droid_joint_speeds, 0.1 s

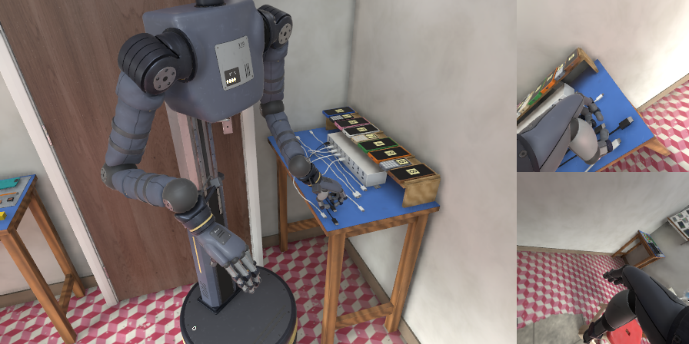R joints -28 13 17 131 29 -71 -14, 341 -301 209, 0 0 -100, 99 17 0, 96, tips 15 -12 123, 21 106 124, 4 106 125, -13 107 122, -28 104 102. L joints -17 17 -34 101 -37 -80 97, 318 219 42, 4 6 -100, -62 -79 -7, 7, tips 18 -31 106, 18 -63 108, 7 -44 74, -10 -40 66, -21 -39 59. Torso joints 927. Base. Camera 752 -673 830, -55 64 -54, 78 62 -5

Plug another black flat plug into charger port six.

[0.00, 0.00, 0.00, -0.01, 0.01, 0.00, 0.00, 0.00, 0.000, 0.000, 0.000, 0.000, 0.000, 0.000, 0.000, 0.000, 0.000, 0.000, 0.000, 0.000, 0.000, 0.000, 0.000, 0.04, -0.05, -0.01, -0.20, -0.04, 0.12, 0.09, 0.92, 0.000, 0.000, 0.000, 0.000, 0.000, 0.000, 0.000, 0.000, 0.000, 0.000, 0.000, 0.000, 0.000, 0.000, 0.000, 0.000, 0.000, 0.000, 0.00]
